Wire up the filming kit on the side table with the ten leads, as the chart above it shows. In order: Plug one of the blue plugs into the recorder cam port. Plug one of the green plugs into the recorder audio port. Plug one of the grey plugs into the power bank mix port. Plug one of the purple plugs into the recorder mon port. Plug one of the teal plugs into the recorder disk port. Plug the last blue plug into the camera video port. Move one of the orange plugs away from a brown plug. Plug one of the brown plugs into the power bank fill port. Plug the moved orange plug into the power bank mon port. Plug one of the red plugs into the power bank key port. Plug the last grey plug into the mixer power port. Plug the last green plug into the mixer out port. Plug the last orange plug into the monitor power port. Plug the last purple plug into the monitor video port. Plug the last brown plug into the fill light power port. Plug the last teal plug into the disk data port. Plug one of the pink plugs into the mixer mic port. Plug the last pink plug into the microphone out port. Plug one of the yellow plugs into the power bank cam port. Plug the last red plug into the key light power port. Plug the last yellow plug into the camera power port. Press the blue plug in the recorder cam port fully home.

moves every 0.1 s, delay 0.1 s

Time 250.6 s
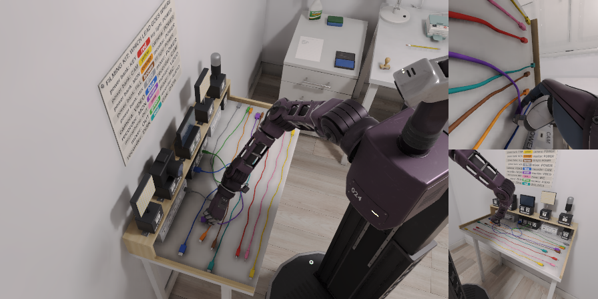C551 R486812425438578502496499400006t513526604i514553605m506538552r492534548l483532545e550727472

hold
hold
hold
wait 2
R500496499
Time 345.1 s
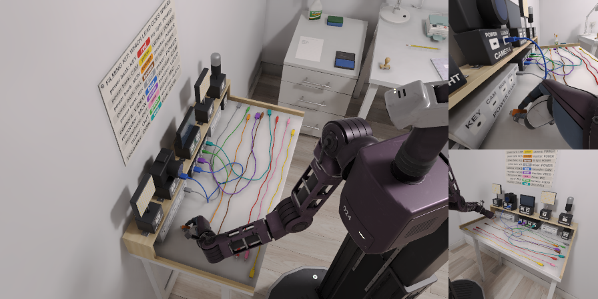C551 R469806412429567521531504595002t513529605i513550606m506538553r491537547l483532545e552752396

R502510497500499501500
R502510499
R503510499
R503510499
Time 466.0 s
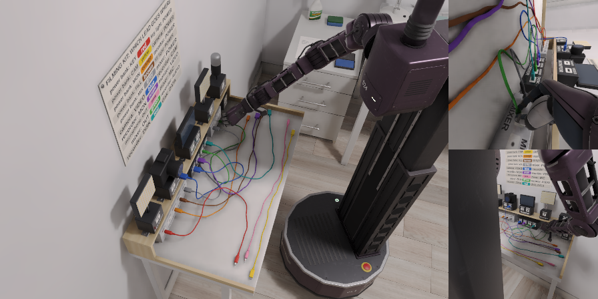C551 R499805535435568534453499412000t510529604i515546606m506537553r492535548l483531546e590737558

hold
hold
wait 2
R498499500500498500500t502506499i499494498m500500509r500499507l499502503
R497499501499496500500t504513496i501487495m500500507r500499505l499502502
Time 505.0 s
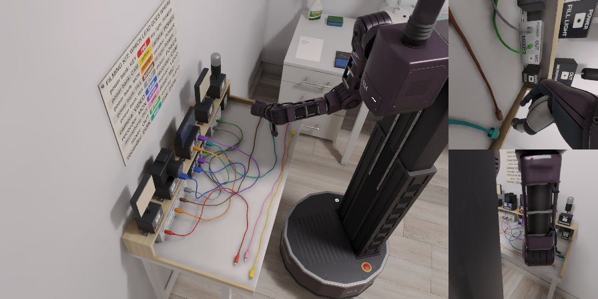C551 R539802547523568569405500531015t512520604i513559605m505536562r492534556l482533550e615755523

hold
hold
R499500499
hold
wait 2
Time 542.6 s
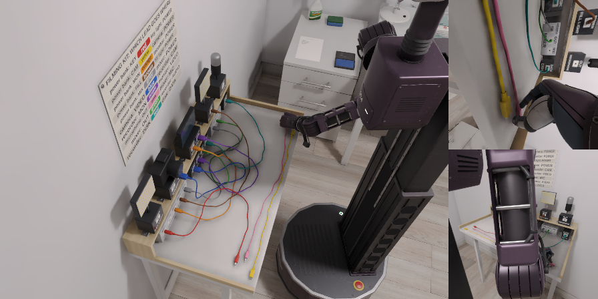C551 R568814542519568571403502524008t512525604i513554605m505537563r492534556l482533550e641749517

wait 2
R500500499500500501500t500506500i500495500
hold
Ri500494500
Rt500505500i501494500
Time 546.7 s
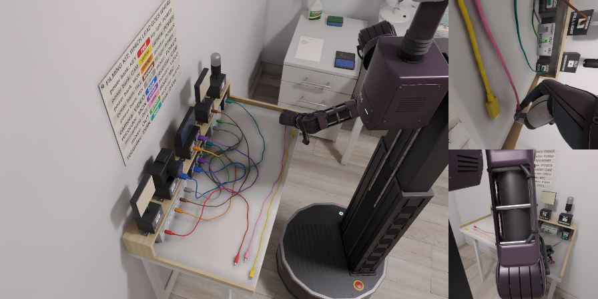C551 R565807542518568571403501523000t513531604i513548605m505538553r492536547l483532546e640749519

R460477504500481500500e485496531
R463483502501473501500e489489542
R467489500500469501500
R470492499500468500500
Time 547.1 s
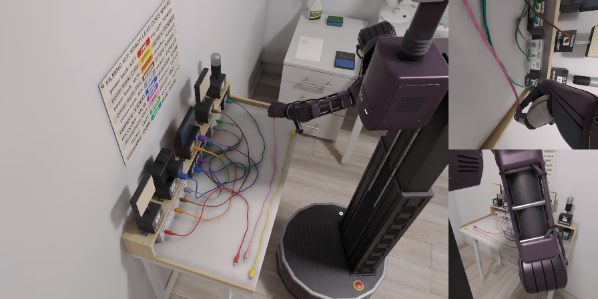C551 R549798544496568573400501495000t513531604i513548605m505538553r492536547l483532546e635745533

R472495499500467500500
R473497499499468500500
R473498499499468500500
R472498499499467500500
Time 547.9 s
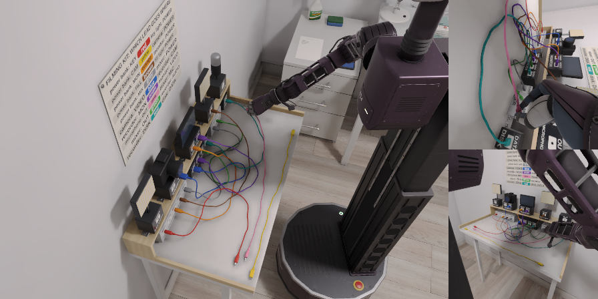C551 R524796542440568542443500418000t513531604i513549605m505538553r492536547l483532546e612727561

R467506505500477500500
R471507506500484500500
R481506504
R489503502500497499500
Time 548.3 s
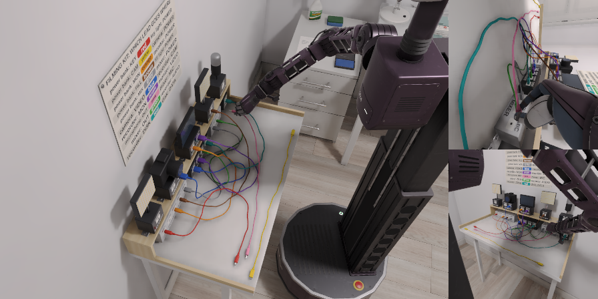C551 R511798543430568523469500405000t513531604i513549605m505538553r492536547l483532546e597725560

R496501500
R499500499500500500500
hold
hold
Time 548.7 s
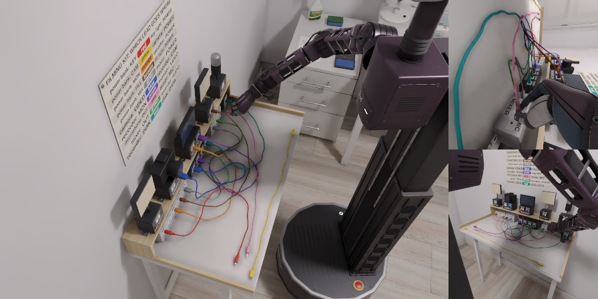C551 R509799544430568522470500405000t513531604i513549605m505538553r492536547l483532546e595725560

hold
hold
hold
R501499499
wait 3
R498506501500498499500
R495511502500496498500
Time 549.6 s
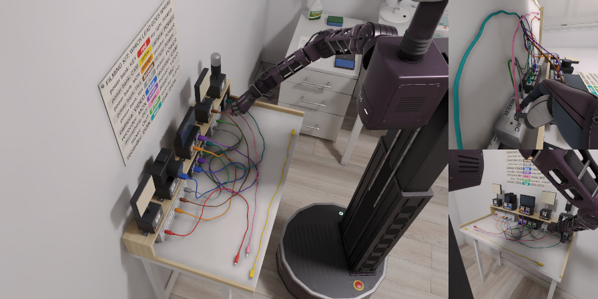C551 R509799544430568522470500405000t513531604i513549605m505538553r492536547l483532546e595725559

R492513501499496498500
R492512501499496499500
R493508501500498499500
R495503501
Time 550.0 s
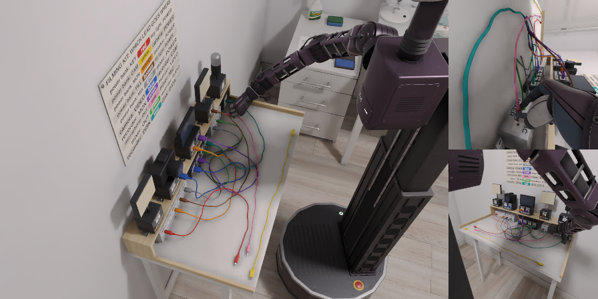C551 R506805545431570517475499403000t513531604i513549605m505538553r492536547l483532546e589728554

hold
hold
hold
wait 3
R499499498500501502500
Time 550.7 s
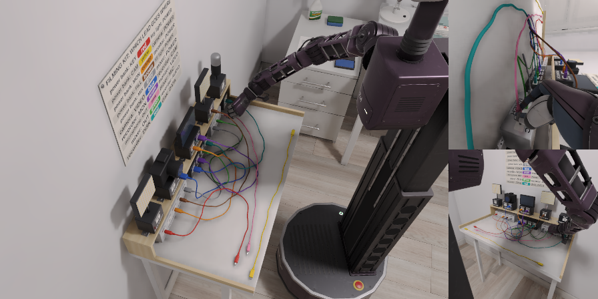C551 R505805545431570518475500403000t513531604i513549605m505538553r492536547l483532546e588728554

R498500498501502503500
R497500499
R496500501501501501500
R495499501
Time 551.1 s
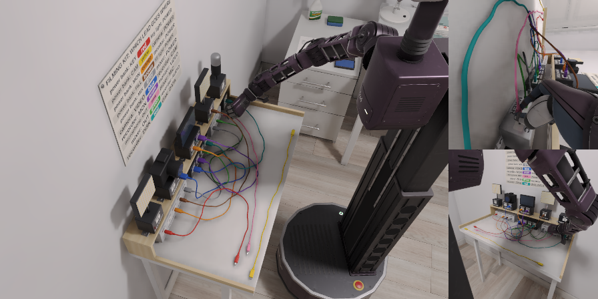C551 R503805545430568520473500404000t513531604i513549605m505538553r492536547l483532546e588729553

R495499501
hold
hold
hold
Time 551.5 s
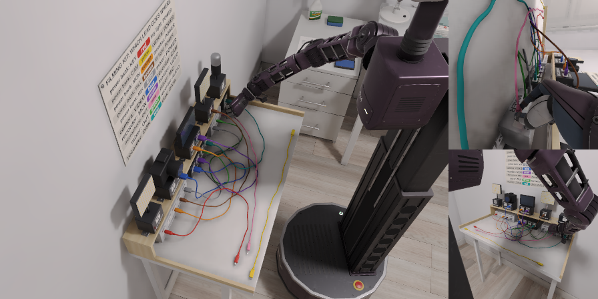C551 R502805545430568520473500404000t513531604i513549605m505538553r492536547l483532546e587729552

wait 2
R498499500500499500500t500505499i501494498m500498509r500498508l499501504
R497499500t501512496i502487495m500498507r500498506l499501502
R496500500500498500500t502521491i504478490m500500502r500499503l500501500
R495500501t503528486i506473485m500500497r500500498
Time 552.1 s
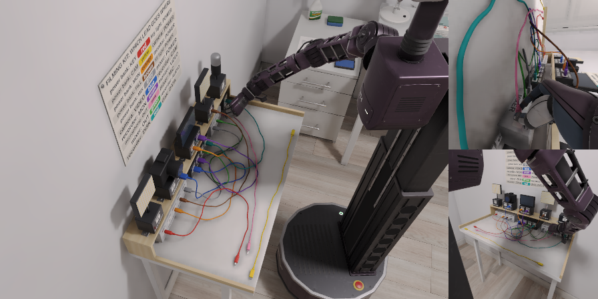C551 R502805546429568519474500404000t513530604i513549605m505536559r492534552l482532548e586729552

R494499502500499500500t503530484i506470483l501500498
R494499502t503531483i506470482m500500497r500500498l500500498
R494499502500499500500r500500498
R493499502m500500498r500500498l500500498
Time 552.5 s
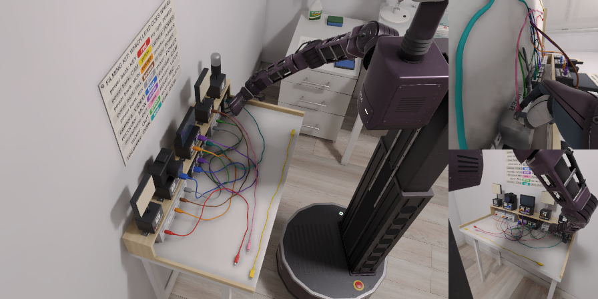C551 R501805546429568518476500403000t514532604i514548605m506537556r492534550l482533546e583729550

R493500502m500501498r500501498l500501498
R494500501
hold
hold
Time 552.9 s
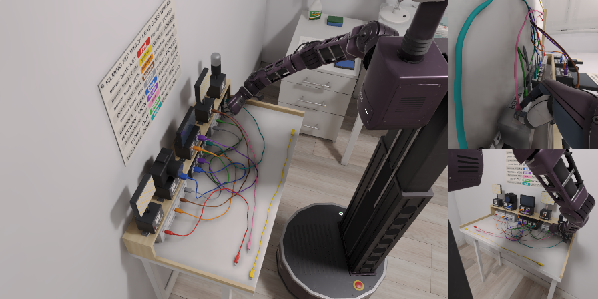C551 R500805546429568517476500403000t514532604i514548605m506538553r492535548l482534544e582730549

Rt502530484m500500499r499501499l500501499
hold
hold
R498500500t501516494i503483493
R499500500t500501500i500499500m500500501r501499501l500499501
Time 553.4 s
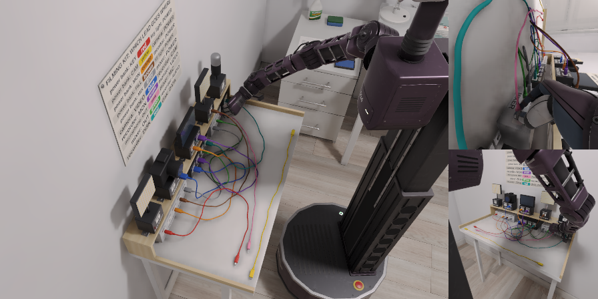C551 R500805546429568517476500403000t514532604i515548605m506538553r491536547l482535543e582730549

R501501499t500498500i497502500
R503501499t499496500i492504499
R504497498t500496499i498503499
R505493497t500497500i499502500
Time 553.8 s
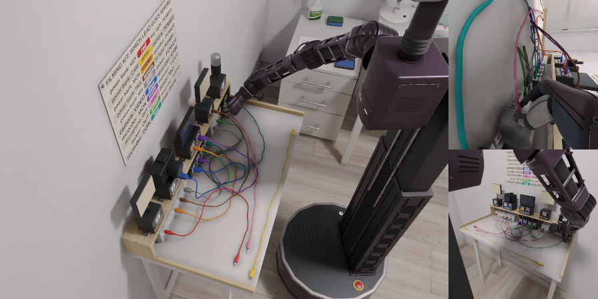C551 R500805546429568517476500403005t514528604i514553605m506538553r492535548l481534544e583729551

R508489497
R511484496t500498501i499500500m500499503r500500502l501500501
R517476490499502498500t499499501i499500500m500500505r499499505l501499503
R523469481498505495500t499499500m500500505
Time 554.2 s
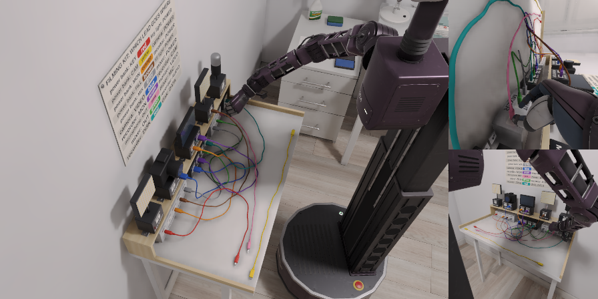C551 R503800545429568518476500403007t514525604i514553606m506537555r492535549l482534544e588726555

R527474464497509490500m500500502r500500502l500499504
R528484448495513487500m500500502r500500502l500500503
R526492440492518484500
R525496440490520482500m500500502r500500502
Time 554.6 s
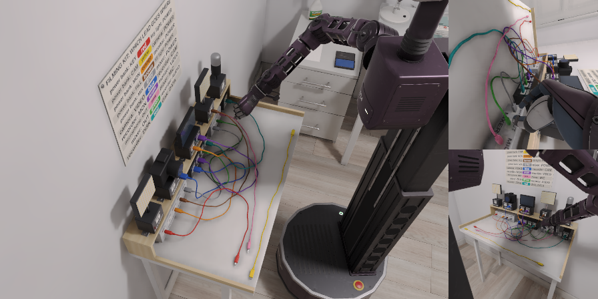C551 R516791527446581524458499409008t513525604i513554606m506537559r492534554l482533549e589711566

R523498441489521481500m500500502r500500502l500500501
R519498441487522481500
R512498442486522482500
R506498443484522483500m500500501
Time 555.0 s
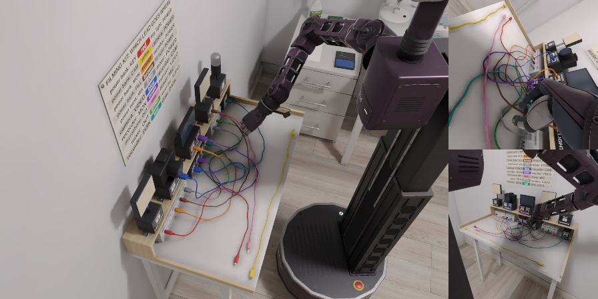C551 R525791503477595520432499427008t513525604i513554606m506537561r492534555l482533550e581715560

R499498443482523485500e480521473
R495499444481523486500
R491499445481523488500
R492501446480523490500
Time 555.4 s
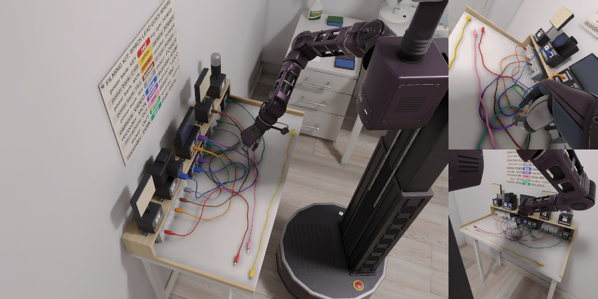C551 R524791480501600498412500453008t513525604i513554606m506537562r492534555l482533550e574724548

R494503444478523492500
R497506444478523494500
R500510441478523496500e514536457
R504514440478522498500e521537452
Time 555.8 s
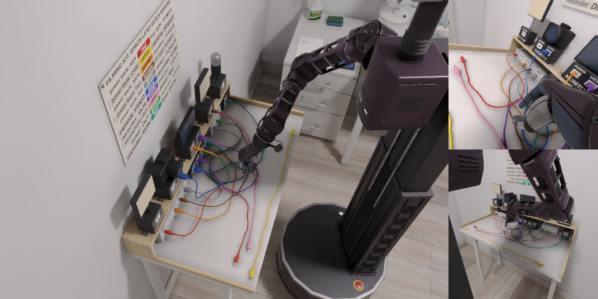C551 R523793455506594466401500484008t513525604i513554606m506537562r492534555l482533550e576738532

R507517440479521499500e529536447
R509519441481519501500e534532441
R509520442484517502500e533525437
R507519446488513503500
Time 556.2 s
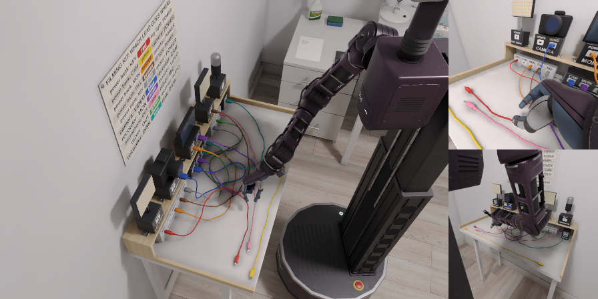C551 R525800431494581442401501512008t513525604i513554606m506537562r492534555l482533550e588750509

R503515458493508502500
R500511470497504501500
R499507483499501501500
R499504491
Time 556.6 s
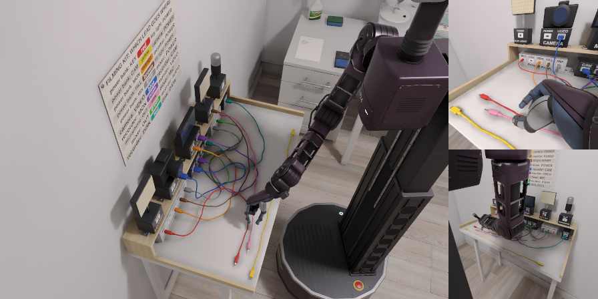C551 R526805417488577437402501519008t513525604i513554606m506537562r492534555l482533550e592752493

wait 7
R500500500
hold
hold
R500500500
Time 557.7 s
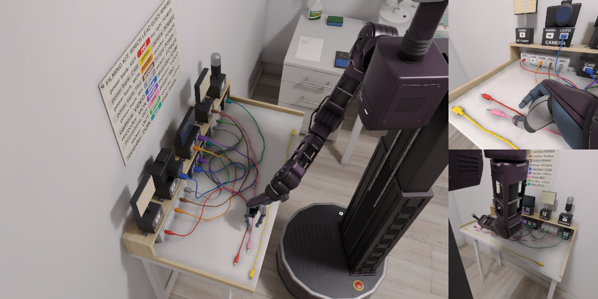C551 R526805417488577437402500519008t513525604i513554606m506537562r492534555l482533550e592752492

R500500502 B501501501
R500500504500501500500 B501502502
R500501506 B502503504
R501501509500501500500 B502505506
R501500512500502500500 B503506508
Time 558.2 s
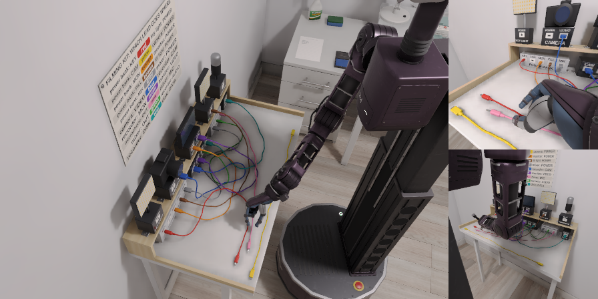C551 R525805417488577437402500519008t513525604i513554606m506537562r492534555l482533550e592752492

R502500514 B504507510
R502500516500502500500 B505508511
R501500519500503500500 B505509513
R501501521500503500500e505502518 B505510514
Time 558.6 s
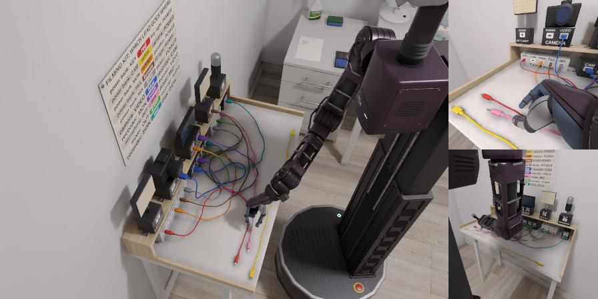C551 R526805417488577437402500519008t513525604i513554606m506537562r492534555l482533550e592753493

R502500524500504500500e506501520 B506511515
R502500526500504500500e508501521 B506512516
R502500527500504500500e509501521 B506512518
R503501528500504500500 B507513519
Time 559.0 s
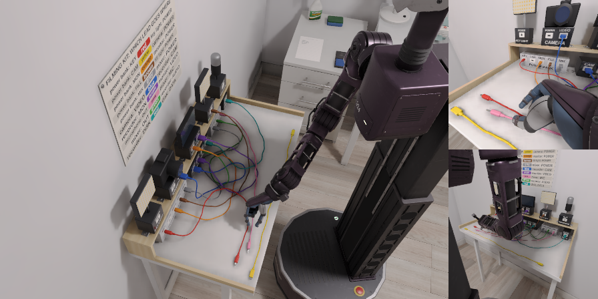C551 R526805417488576437402501519008t513525604i513554606m506537562r492534555l482533550e590754494

R503500529500504500500 B508514519
R502500530500504500500 B508515519
R503500530501504500500 B507515520
R503500530501504501500 B507514520
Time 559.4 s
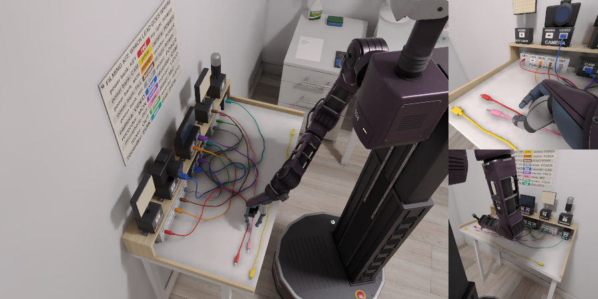C551 R526805417488576437402501519008t513525604i513554606m506537562r492534555l482533550e590753494

R503500532500504501500e510496523 B508514521
R503501532500505500500e509495523 B508514520
R502501530500505500500 B507515520
R503500529500504500500 B507514520
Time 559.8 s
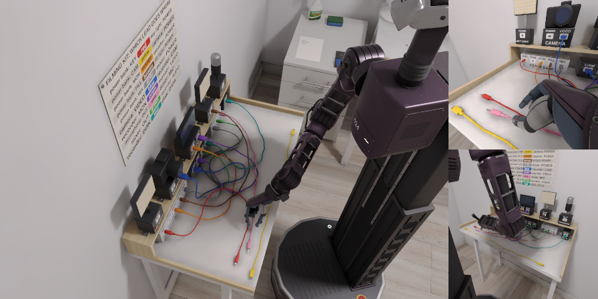C551 R526805417488577437402500519008t513525604i513554606m506537562r492534555l482533550e588752494

R503500528500504500500 B507513519
R503500529500504500500 B507513518
R502500527500504500500 B507513517
R502500524500503500500 B507512516
